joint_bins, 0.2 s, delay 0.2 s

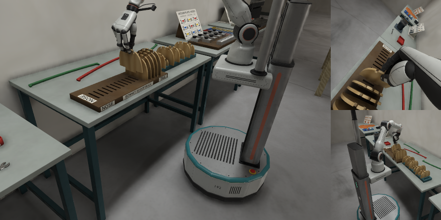R joints -23 32 79 -134 -62 128, 640 343 1017, -1 -13 -99, 23 96 -13, 2, tips 21 53 177, 34 76 179, 8 77 178, -14 60 79, -31 59 72. Torso joints 537. Base. Camera 27 1444 1381, 28 -81 -51, -93 -36 6

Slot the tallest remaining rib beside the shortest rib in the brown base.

119 138 116 107 123 151 1 128 128 128 128 128 128 128 128 128 128 128 128 128 128 128 128 128 128 128
